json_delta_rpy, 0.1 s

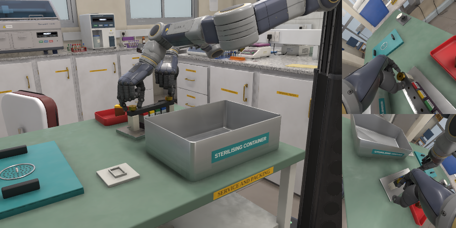R 493 27 100, 0 0 -100, 19 98 1, 16, tips 15 23 124, 15 66 125, 7 44 74, -10 40 66, -21 39 59. L 615 180 98, -1 0 -100, -83 -56 0, 18, tips 15 -24 124, 15 -70 125, 7 -43 74, -10 -40 66, -21 -39 59. Base. Camera 463 1079 347, 3 -95 -30, -100 -2 -3

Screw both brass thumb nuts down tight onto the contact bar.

{"right": {"position": {"x": 0.5, "y": 8.3, "z": 0.4}, "grip": 0.19, "index": {"index_x": -0.1, "index_y": 1.4, "index_z": 0.5}}}
